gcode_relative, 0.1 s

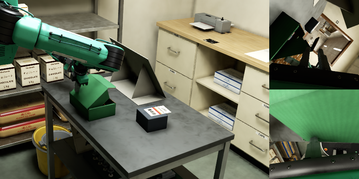R 483 66 944, 0 34 -94, 1 -94 -34, 0. L 579 174 995, 33 -92 -19, 50 1 87, 22. Base. Camera -237 -1539 1763, 51 75 -42, 84 -53 6

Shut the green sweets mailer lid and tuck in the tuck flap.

T1 G91 G1 X0.0 Y0.0 Z0.0 A0.0 B0.0 C0.0 S0.2
